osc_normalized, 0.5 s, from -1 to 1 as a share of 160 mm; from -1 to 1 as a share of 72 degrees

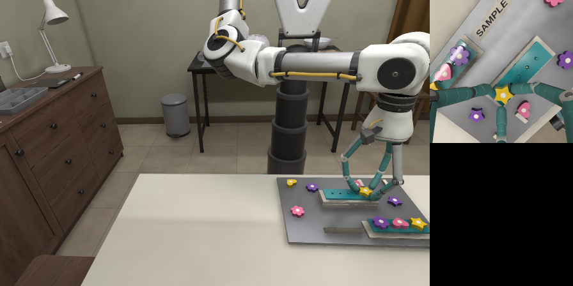R 484 140 50, 0 0 -100, -95 -31 0, 32, tips 0 -23 199, 20 12 199, -19 11 199. Camera 992 -89 467, -84 -19 -52, -19 98 -6

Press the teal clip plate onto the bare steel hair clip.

[0.022, -0.196, 0.113, -0.007, -0.001, -0.221, 0.63, 0.000, 0.000, 0.000, 0.000, 0.000, 0.000, -0.007, 0.000, 0.002]
